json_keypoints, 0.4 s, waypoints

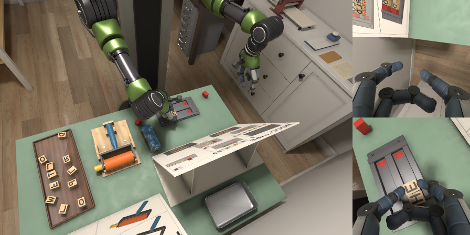R 343 -36 33, 5 47 -88, 94 -32 -12, 0, tips 0 -19 146, 12 18 147, -12 -22 98. L 390 282 146, 48 7 -88, -88 2 -48, 8, tips 0 24 146, 12 -23 147, -12 21 97. Base. Camera 726 -272 719, -44 30 -85, 40 91 12
{"right": {"points": [337.4, -92.1, 139.3, 334.1, -32.7, 34.6, 352.9, -39.2, 32.3], "thumb": [0.0, -18.8, 145.6], "index": [11.5, 18.4, 147.4], "middle": [-11.5, -21.6, 97.6]}, "left": {"points": [332.7, 273.6, 251.6, 377.5, 282.4, 139.7, 402.1, 281.9, 153.1], "thumb": [0.0, 24.3, 145.8], "index": [11.5, -23.1, 146.9], "middle": [-11.5, 21.5, 97.3]}, "base": [0.0, 0.0, 0.000]}

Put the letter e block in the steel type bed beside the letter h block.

{"right": {"points": [337.6, -93.4, 138.1, 334.2, -34.1, 33.3, 353.0, -40.6, 31.0], "thumb": [0.0, -21.0, 144.9], "index": [11.5, 17.5, 146.1], "middle": [-11.5, -21.5, 97.9]}, "left": {"points": [332.4, 273.3, 251.7, 377.6, 282.3, 140.0, 401.6, 281.8, 153.0], "thumb": [0.0, 24.8, 145.7], "index": [11.5, -23.2, 146.6], "middle": [-11.5, 21.3, 97.3]}}
